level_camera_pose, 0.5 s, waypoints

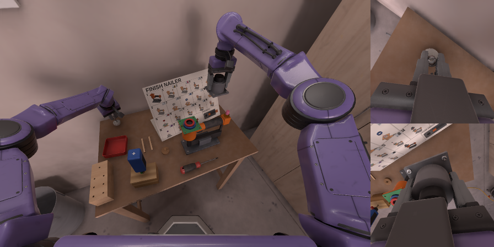R 145 331 514, 0 100 0, 98 0 20, 65. L -429 557 539, -27 93 26, 69 0 72, 17. Base. Head 0 49. Camera 622, 0 76 66, 100 0 0
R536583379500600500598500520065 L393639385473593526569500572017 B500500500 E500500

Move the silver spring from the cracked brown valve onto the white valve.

R536583379500600500598500520055 L393643384473593526569500572000
